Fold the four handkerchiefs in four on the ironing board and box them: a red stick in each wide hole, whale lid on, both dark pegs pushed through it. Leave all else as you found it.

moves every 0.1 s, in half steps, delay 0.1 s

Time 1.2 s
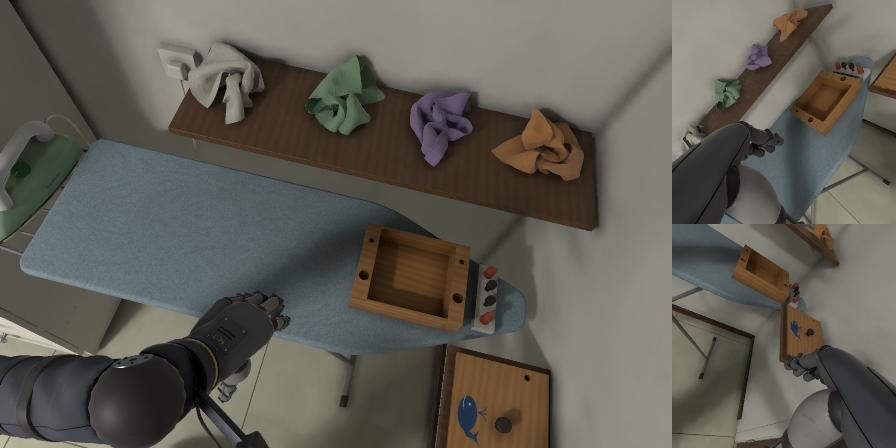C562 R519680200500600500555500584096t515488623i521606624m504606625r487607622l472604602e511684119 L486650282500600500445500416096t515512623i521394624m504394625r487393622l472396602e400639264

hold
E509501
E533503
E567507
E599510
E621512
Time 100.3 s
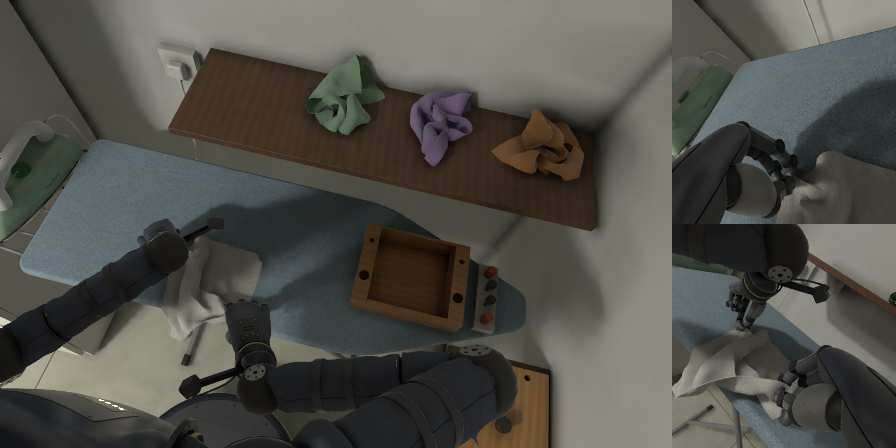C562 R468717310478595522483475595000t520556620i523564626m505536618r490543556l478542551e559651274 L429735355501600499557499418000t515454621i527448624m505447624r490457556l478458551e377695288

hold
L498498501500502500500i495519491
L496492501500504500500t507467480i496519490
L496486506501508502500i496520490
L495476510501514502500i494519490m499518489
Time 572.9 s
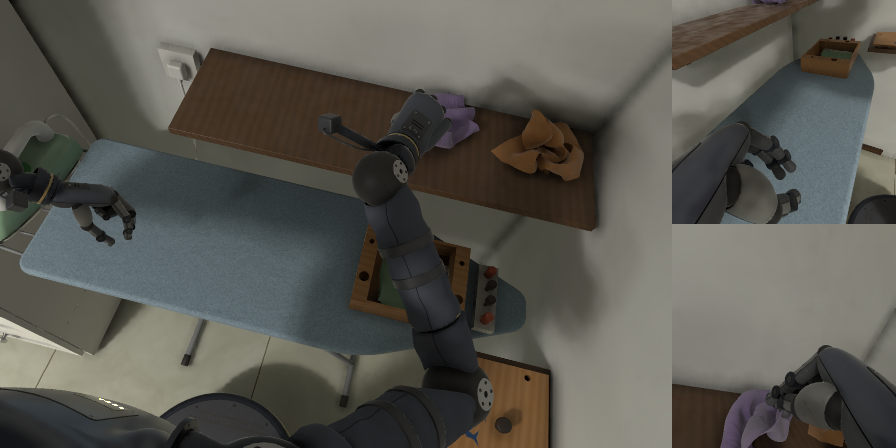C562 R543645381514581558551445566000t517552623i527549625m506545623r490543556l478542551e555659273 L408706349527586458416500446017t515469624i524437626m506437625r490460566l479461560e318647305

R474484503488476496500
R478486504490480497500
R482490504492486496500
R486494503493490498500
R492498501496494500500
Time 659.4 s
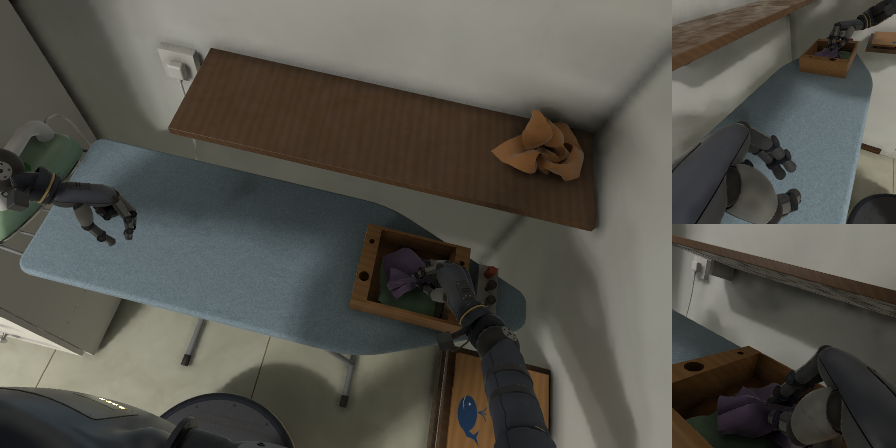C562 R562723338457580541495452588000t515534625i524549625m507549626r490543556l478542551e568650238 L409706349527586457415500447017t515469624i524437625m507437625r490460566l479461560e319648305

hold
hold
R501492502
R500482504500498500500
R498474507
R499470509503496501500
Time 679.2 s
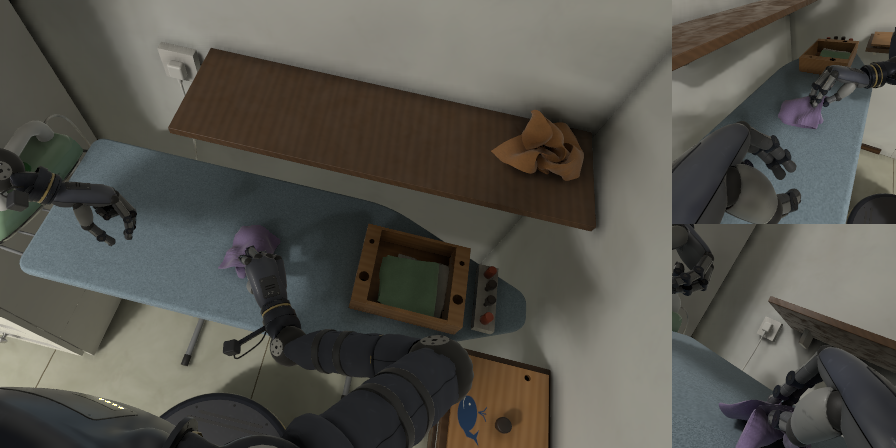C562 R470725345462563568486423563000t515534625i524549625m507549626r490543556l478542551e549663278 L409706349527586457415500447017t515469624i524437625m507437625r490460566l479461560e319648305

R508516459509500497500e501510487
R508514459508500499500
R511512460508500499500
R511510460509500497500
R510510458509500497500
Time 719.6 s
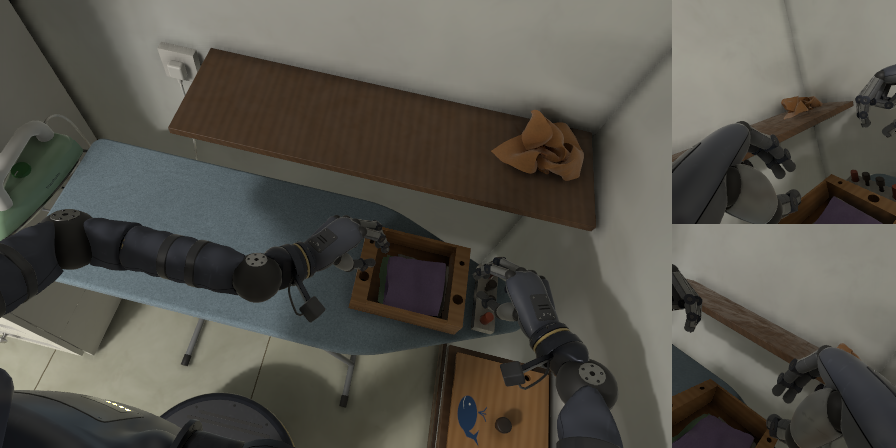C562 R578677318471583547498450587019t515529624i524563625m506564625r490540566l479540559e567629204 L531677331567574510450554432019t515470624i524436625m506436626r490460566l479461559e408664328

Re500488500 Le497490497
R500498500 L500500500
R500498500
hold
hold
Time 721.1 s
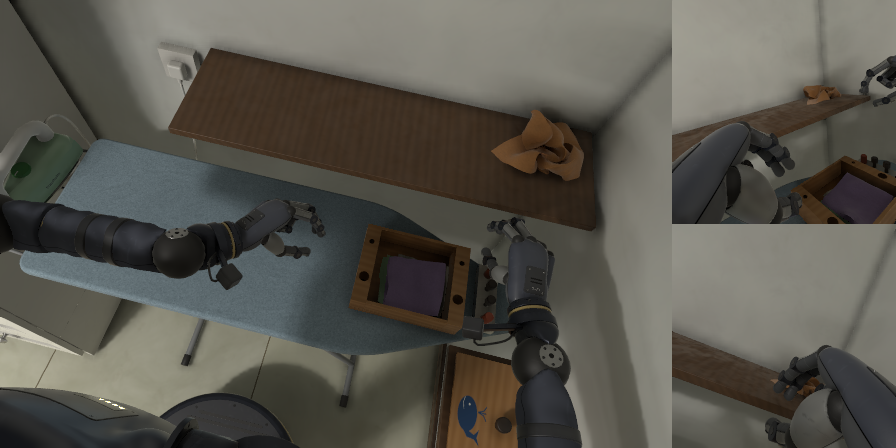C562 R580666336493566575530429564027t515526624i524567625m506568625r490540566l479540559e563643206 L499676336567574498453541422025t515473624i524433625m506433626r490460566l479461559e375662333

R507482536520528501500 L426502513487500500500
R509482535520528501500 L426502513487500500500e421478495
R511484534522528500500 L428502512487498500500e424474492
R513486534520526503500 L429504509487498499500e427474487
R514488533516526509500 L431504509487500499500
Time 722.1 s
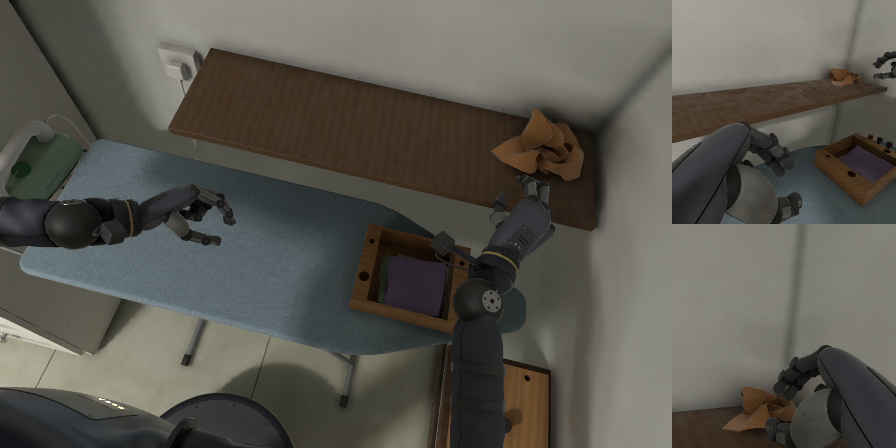C562 R590658354521547585567429522027t515526624i524567625m506568625r490540566l479540559e555670229 L460679341569570482454524414025t515473624i524433625m506433626r490460566l479461559e335649323

R522488530507522525500e498510556 L437508509489502498500
R521490528505520526500 L437510509489502498500
R523492528505520526500 L437510509489502498500
R525492527506522528500 L439512508489500498500
R525492527506522528500 L440512505490500497500
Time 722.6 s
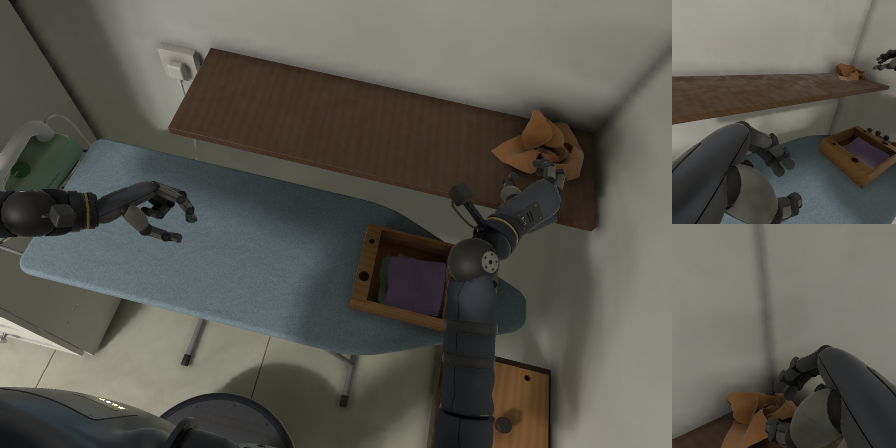C562 R596655362527548584585448503027t515526624i524567625m506568625r490540566l479540559e553673246 L443681343571566475454516413025t515473624i524433625m506433626r490460566l479461559e321638315

R527492526505520526500 L442514505490502497500
R527492526507520525500 L445514506488502496500
R529492526507522525500 L445514508488502496500
R531494525505522526500e488488564 L447514507490502497500
R530496523505520526500 L446516505490502497500
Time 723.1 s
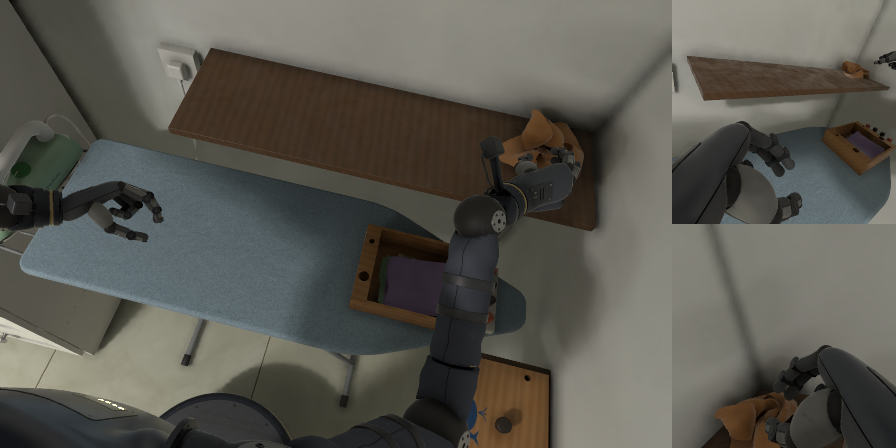C562 R604654369531550581594471483027t515526624i524567625m506568625r490540566l479540559e548672264 L427685345573560468453509412025t515473624i524433625m506433626r490460566l479461559e316621313

R526498518507518523500 L452516503489502500500e497456499
R523498515505516519500 L460514502491502499500
R519496510503512514500 L470512500494500500500
R513498506502508510500 L480506499496500500500
R507500502 L491504499
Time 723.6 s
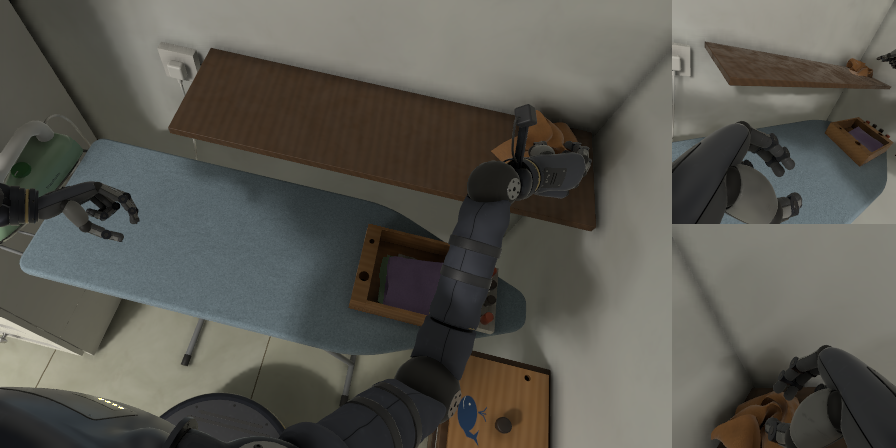C562 R610653373532552579594487470027t515526624i524567625m506568625r490540566l479540559e546668275 L417688345573557463453504412025t515473624i524433625m506433626r490460566l479461559e315615312

R503500501
hold
hold
hold
R500504504497500499500
R502508510495498498500
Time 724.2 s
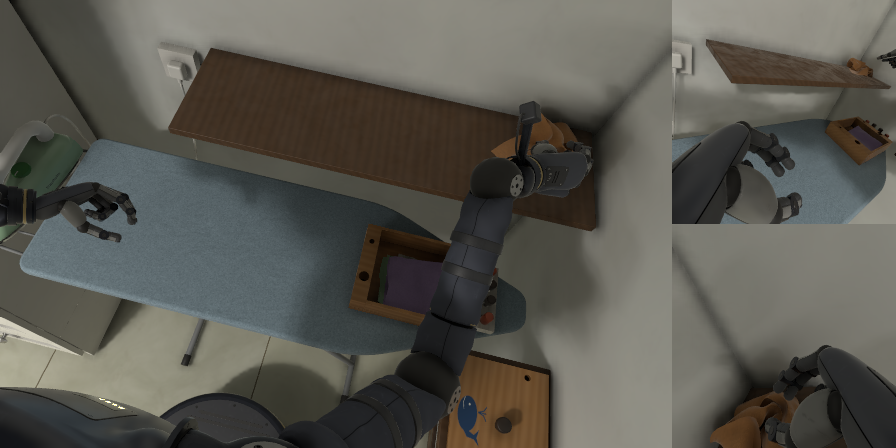C562 R610654374533553578594487469027t515526624i524567625m506568625r490540566l479540559e546668276 L417688345573557463453504412025t515473624i524433625m506433626r490460566l479461559e315615312

R503512518494496496500
R503516520492496495500
R504518522491496493500
R505518524491494493500
R507520525489494493500
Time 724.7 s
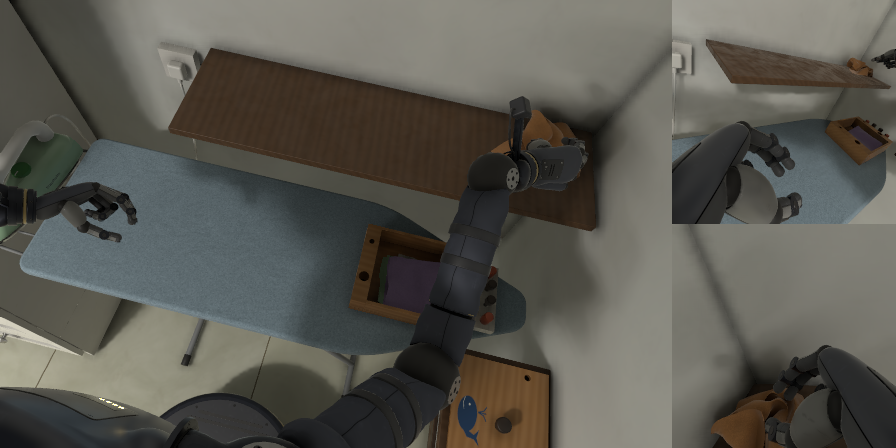C562 R611658379532557575595480475027t515526624i524567625m506568625r490540566l479540559e546666279 L417688345573557463453504412025t515473624i524433625m506433626r490460566l479461559e315615312

R507520525490496495500
R507520523494496496500
R508520522
R510520522
R508520522
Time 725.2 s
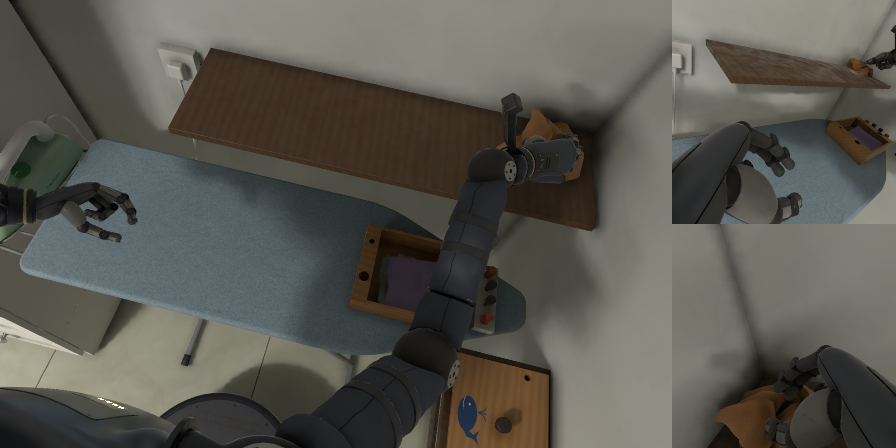C562 R614664386532560573595476479027t515526624i524567625m506568625r490540566l479540559e545663284 L417688345573557463453504412025t515473624i524433625m506433626r490460566l479461559e315615312

R508518521
R508514516
R506510511
R503508507
R501504504
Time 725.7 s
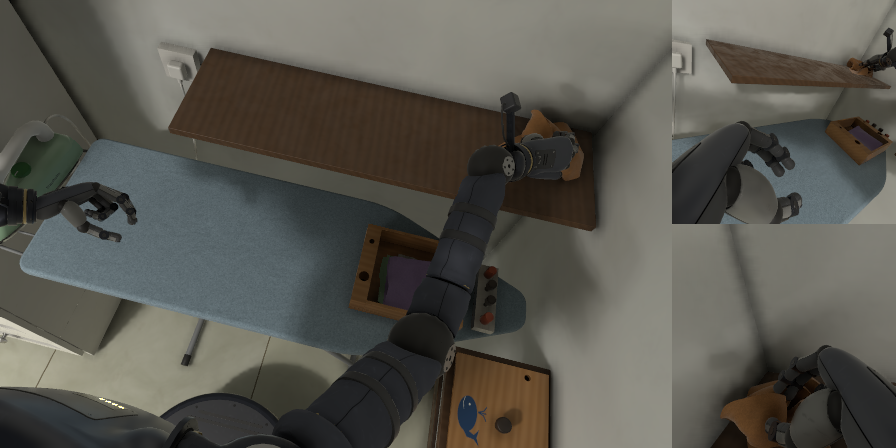C562 R615668390532560573595476479027t515526624i524567625m506568625r490540566l479540559e543660288 L417688345573557463453504412025t515473624i524433625m506433626r490460566l479461559e315615312

hold
hold
R502502499t500503500i500498500m500496500
Rt500504500i500496500m500495500
R502504499t500504500m500495500
R501504502497500499500t500504500i500496500m500495500
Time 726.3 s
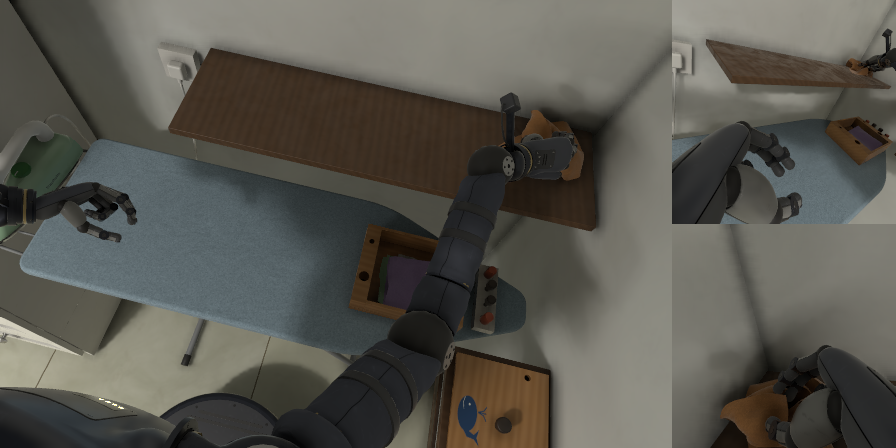C562 R616668390532560574595476479021t515528624i524565625m506564625r490540566l479540559e543660288 L417688345573557463453504412025t515473624i524433625m506433626r490460566l479461559e315615312

Ri500496500m500495500
R500500500500500500500t500503500i500496500m500495500
Rt500503500i500496500m500495500
Rt500503500i500496500m500495500
Rt500503500i500496500m500495500
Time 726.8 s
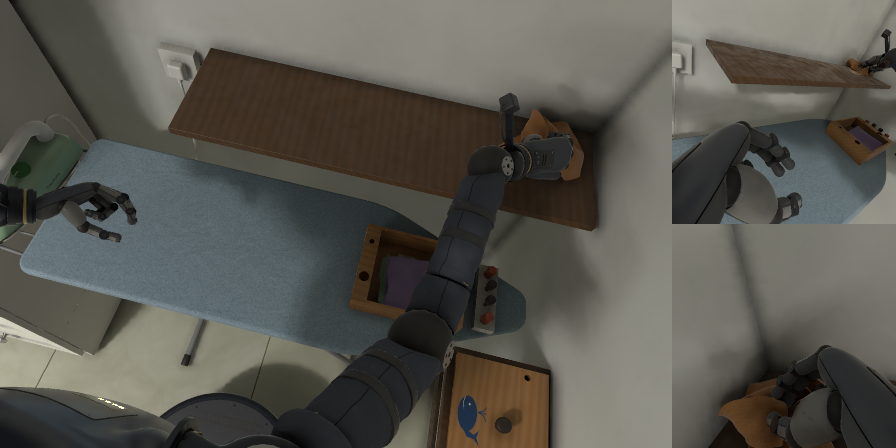C562 R616669390532560573595476479010t515533624i524559625m506557626r490540566l479540559e543660288 L417688345573557463453504412025t515473624i524433625m506433626r490460566l479461559e315615312

Rt500503500i500495500m500494499
Rt499504500i500495500m500494499
Ri500495500m500495500
Rt500504500i500495500m500496500
Rt500504500i500495499
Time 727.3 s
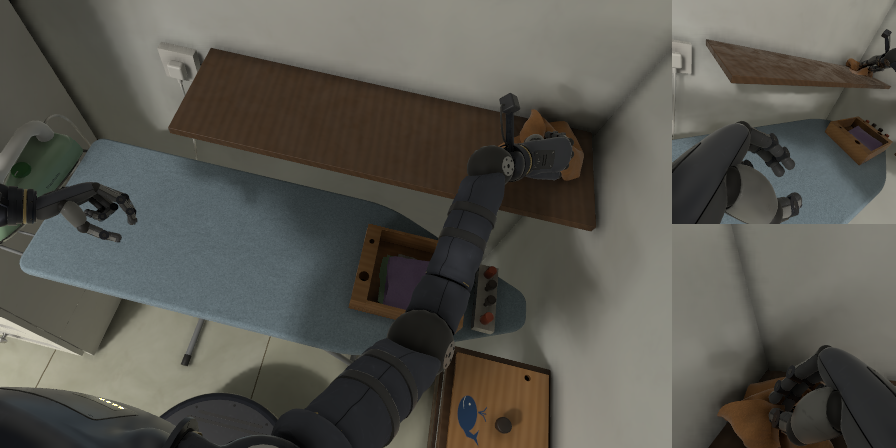C562 R616669390532560573595476479000t515537624i524552626m506549626r490540566l479540559e543660288 L417688345573557463453504412025t515473624i524433625m506433626r490460566l479461559e315615312

Rt500505500i500495499
Rt500506500
Rt500507499
Rt500508498i498497499m500496498
Rt501516494i497493497m499492496r500500498l500500499
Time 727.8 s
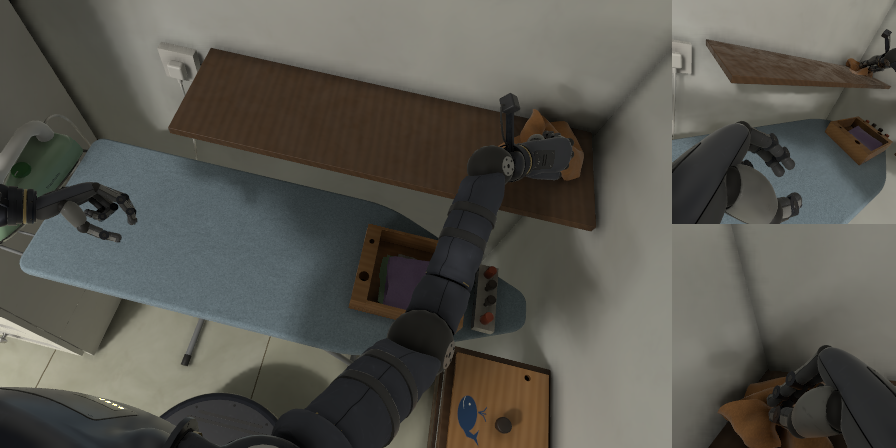C562 R616669390532560573595476479000t515539625i524549625m507549626r490540566l479540559e543660288 L417688345573557463453504412025t515473624i524433625m506433626r490460566l479461559e315615312

Rt502524490i496489495m498488493r500500497l500500497
Rt503527489i496488495m498487493
Rr500500497
Rr500500497l501501498
Rl501501498
Rr500500497l501501498
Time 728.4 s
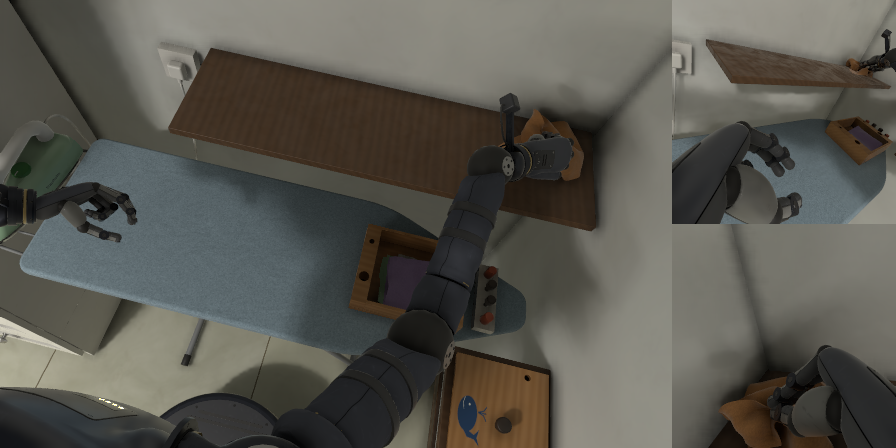C562 R616669390532560573595476479000t515541625i524548625m507548626r490540561l479540555e543660288 L417688345573557463453504412025t515473624i524433625m506433626r490460566l479461559e315615312

R497494499l500500498
R496484495r500501497l500500498
R495476491l500500498
R491470488r500501498e509502490
R489466489l500501499e511500489
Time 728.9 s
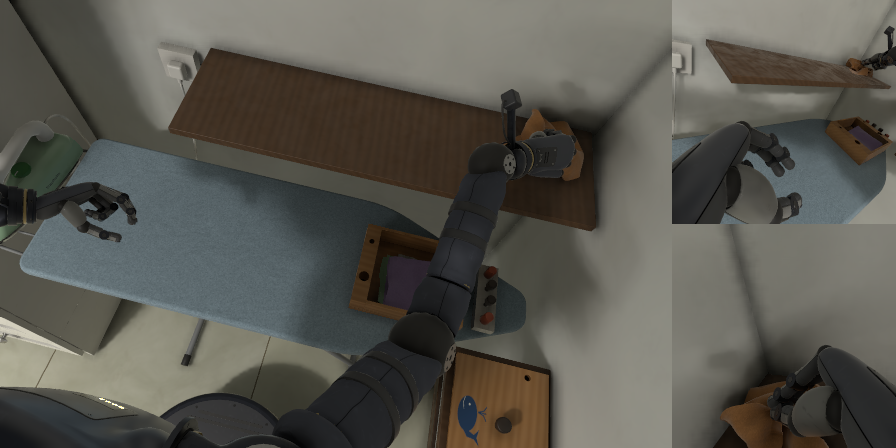C562 R614664389532560573595476479000t515541625i524548625m507548626r490541557l479541552e544661287 L417688345573557463453504412025t515473624i524433625m506433626r490460566l479461559e315615312

R487462488r499501499l500501499
R486460486
R484460485497496499500r500501499
R482462485493490498500r500501499
R482464485490486497500
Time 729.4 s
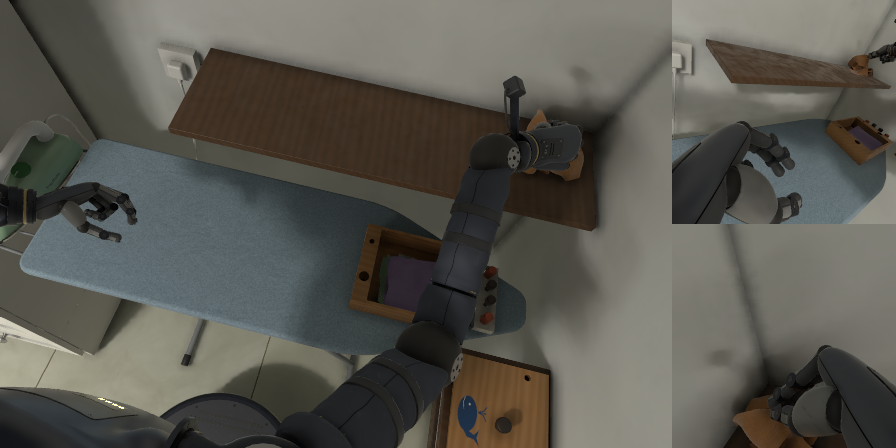C562 R610654385530562573595474483000t515541625i524548625m507548626r490542556l478542551e547661284 L417688345573557463452504412025t515473624i524433625m506433626r490460566l479461559e315615312

R484462485490484497500
R482464485490484497500t503525489
R479464484490484495500r500501500
R475466486488482496500
R476470488488484496500e521486482
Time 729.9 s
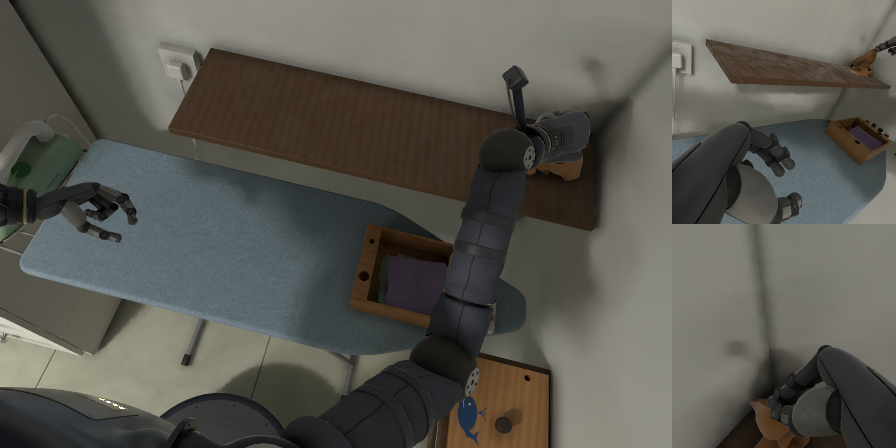C562 R604644381521568570595470500000t514541625i524548625m507548626r490543556l478542551e551659279 L417688345573557463453504412025t515473624i524433625m506433626r490460566l479461559e315615312

R479476489490486497500
R484482491493488498500
R486488492495490498500
R492492495
hold
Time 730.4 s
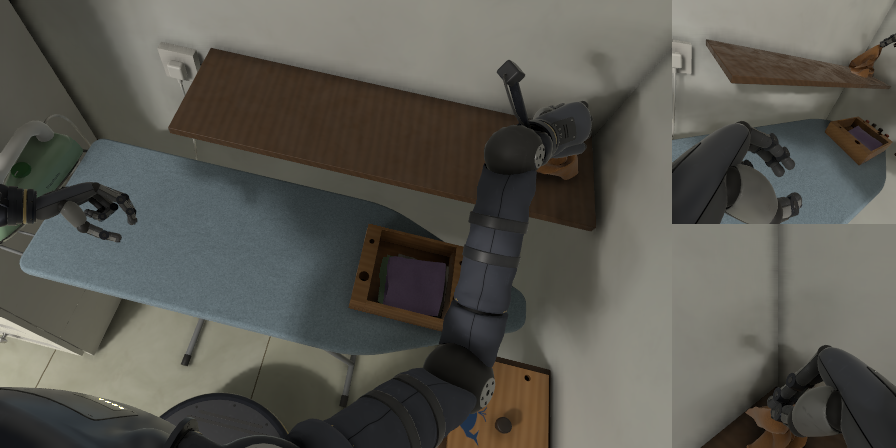C562 R600640379516572568594468511000t514541625i524547625m507548626r490543556l478542551e555657276 L417688345573557463453504412025t515473624i524433625m506433626r490460566l479461559e315615312

hold
hold
hold
R491488499497496497500
R482476498494492496500
R474466495493488494500
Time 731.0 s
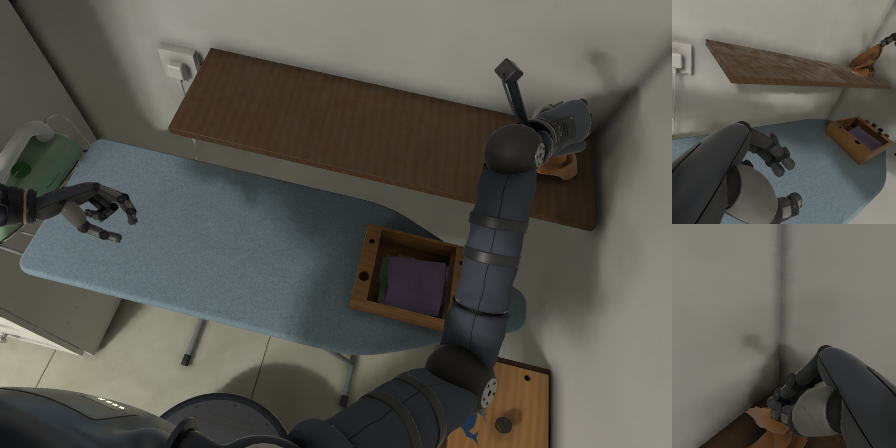C562 R598637378516573567593467514000t514541625i524547625m507548626r490543556l478542551e555656276 L417688345573557463453504412025t515473624i524433625m506433626r490460566l479461559e315615312

R467462493493486492500
R461458493490484491500
R457456495490482491500
R453456494489482489500
R450460493489482489500
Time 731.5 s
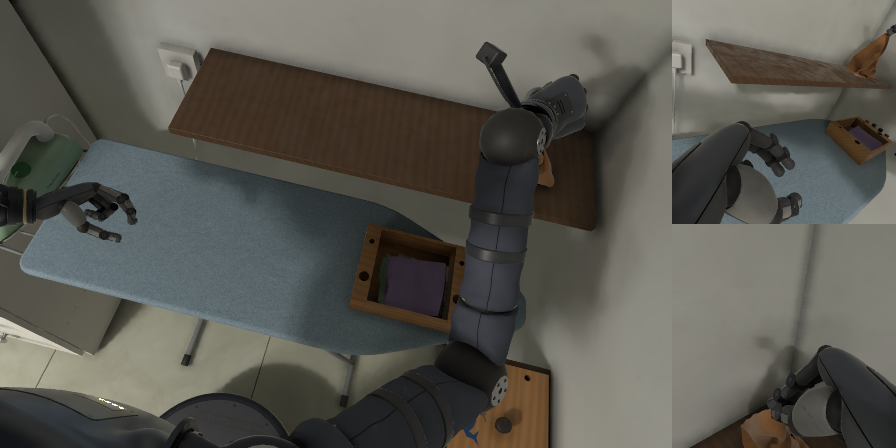C562 R587626377513577562587461531000t514541625i523547625m507548626r490543556l478542551e557652277 L417688345573557463453504412025t515473624i524433625m506433626r490460566l479461559e315615312

R449464494489480489500
R447468494489480489500
R445474495490480491500e507482506
R442480498491480493500e505484507
R442480498492480495500
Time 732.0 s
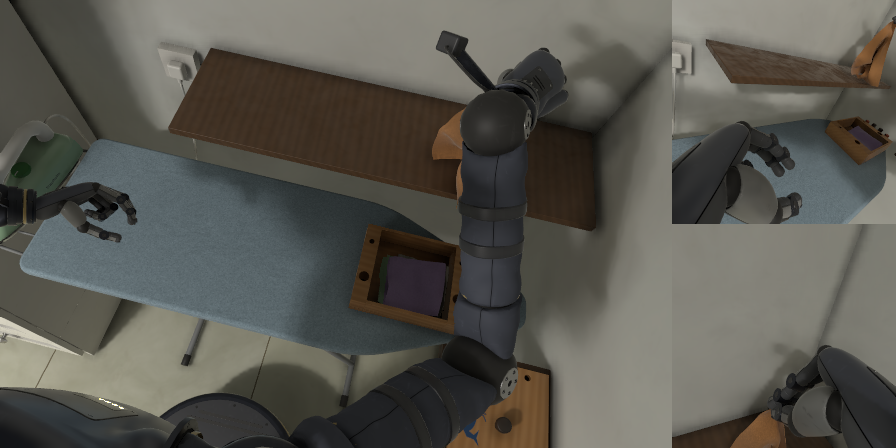C562 R572619375509582557575457550000t514541625i523546624m507548626r490543556l478542551e559647279 L417688345573557463452504412025t515473624i524433625m506433626r490460566l479461559e315615312

R440482499492482495500
R439484502493482494500
R439486502493482494500
R441486501493482494500
R439488502492482495500
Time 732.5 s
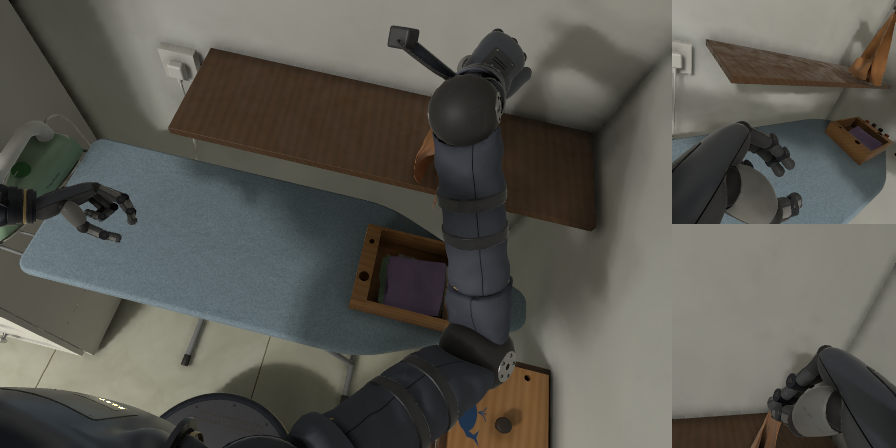C562 R555615375505585552563456564000t514542625i523546624m507548626r490543556l478542551e557645283 L417688345573557463453504412025t515473624i524433625m506433626r490460566l479461559e315615312

R439490502492482496500
R438490500494482496500
R437492498493482494500
R439494497493482494500m498487492
R438498495492482496500
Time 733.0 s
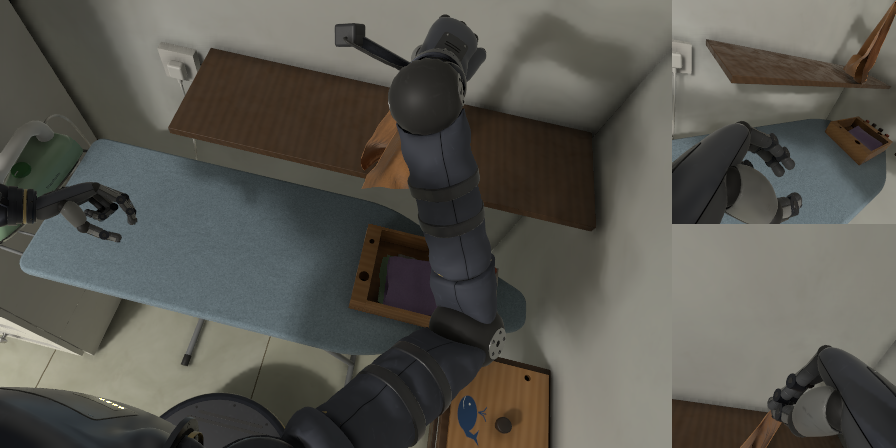C562 R538612375501588547549458577000t514542625i523546624m507549626r490543556l478542551e554642289 L417688345573557463453504412025t515473624i524433625m506433626r490460566l479461559e315615312

R440500493492484496500
R441502490493486498500
R440506488491486499500e489494515
R440510488492486501500
R440510488492486501500
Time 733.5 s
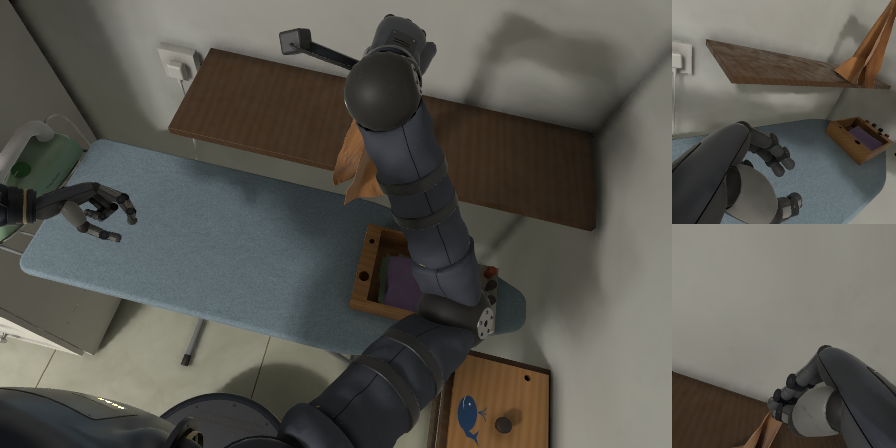C562 R521614372497591541537463585000t513542624i523546624m506549626r490543556l478542551e550641294 L417688345573557463453504412025t515473624i524433625m506433626r490460566l479461559e315614312

R441514486491486499500
R441514486493486498500
R443516485494486500500
R442518483492486501500
R446518482491488499500e491500510
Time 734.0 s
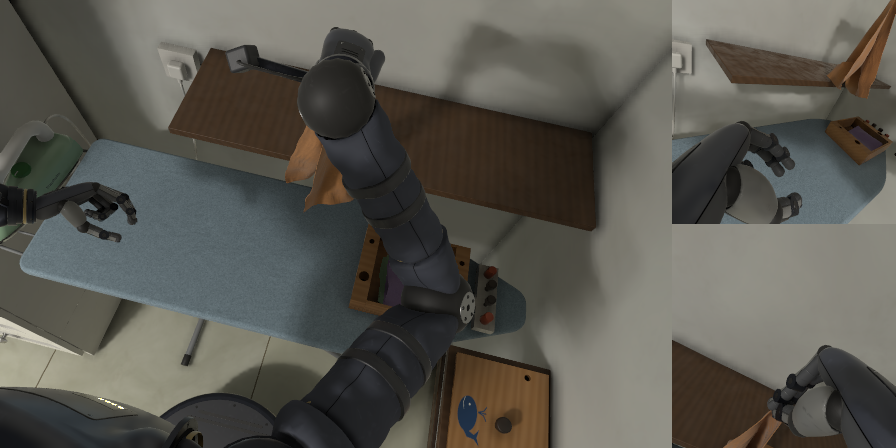C562 R505618368492594533525470592000t513542624i523545624m506549626r490543556l478542551e544642299 L417688345573557463453504412025t515473624i524433625m506433626r490460566l479461559e315615312

R445518480493488498500e502482506
R447520477491486499500e515474499
R449520477492486501500e516470496
R450522476492490501500e509474501
R450524474490492502500e502478506
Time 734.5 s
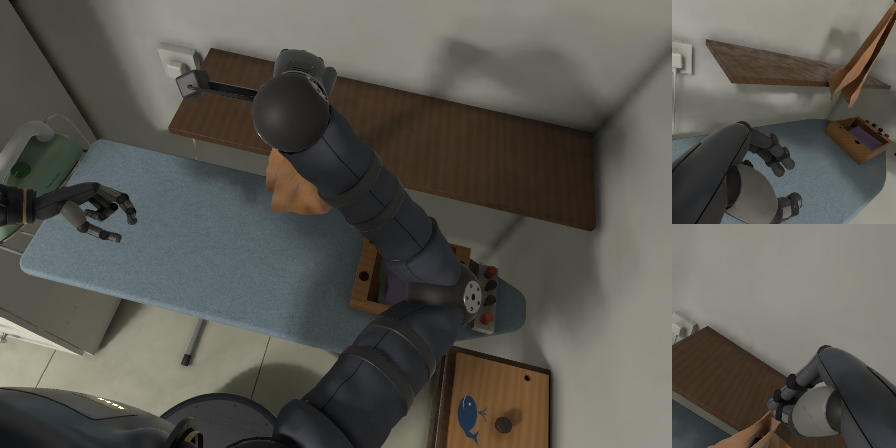C562 R490624361490596525515477596000t513542624i523545624m506549626r490543556l478542551e547636299 L417688345573557463453504412025t515473624i524433625m506433626r490460566l479461559e315615312

R450526474490492502500e498482507
R452528475492492501500e501482504
R453532473492492501500e500484504
R455532472492492501500e492496507
R457532471492492501500e488502509
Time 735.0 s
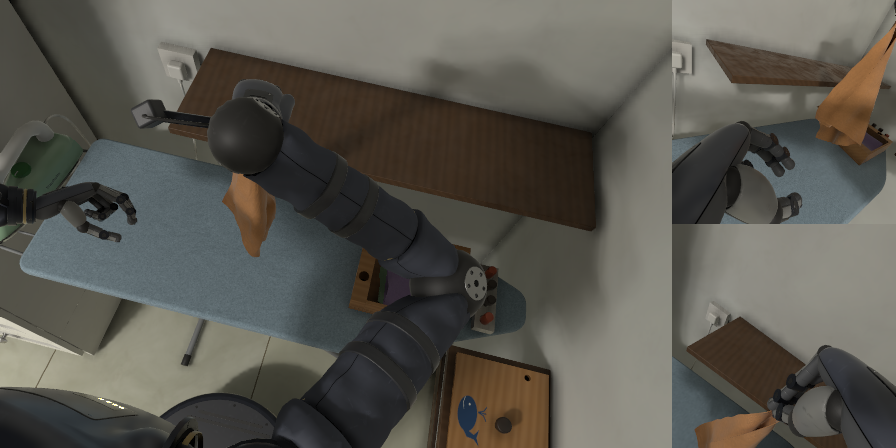C562 R477632354488598516508485599000t513543624i523545624m506549627r490543556l478542551e546633301 L417688345573557463453504412025t515473624i524433625m506433626r490460566l479461559e315615312

R459532470492494501500e494492507
R465532475492494501500e496494506
R471526479494494500500
R478520482494496502500
R486512486496498501500 L500498500
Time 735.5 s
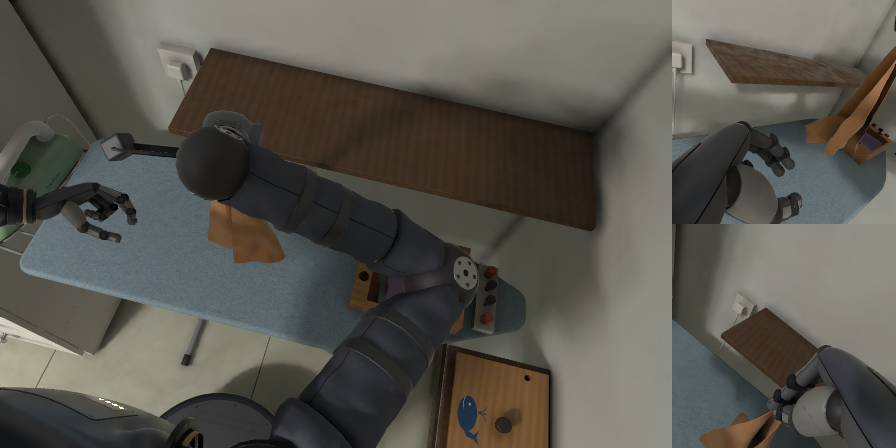C562 R468640347486599509503491600000t513543624i523545624m506549627r490543556l478542551e544633303 L417688345573557463453504412025t515473624i524433625m506433626r490460566l479461559e315615312

R493508492498498501500
hold
hold
hold
hold
